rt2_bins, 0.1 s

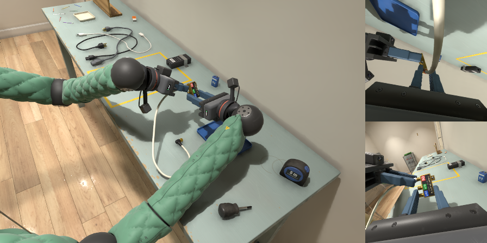R 918 35 122, -30 93 -19, 95 29 -10, 37. L 879 59 150, 84 17 -51, -30 94 -18, 17. Camera 602 -549 631, 31 66 -69, 92 -39 4

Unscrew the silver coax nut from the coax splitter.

0 128 128 128 128 128 128 255 128 128 128 167 140 125 215
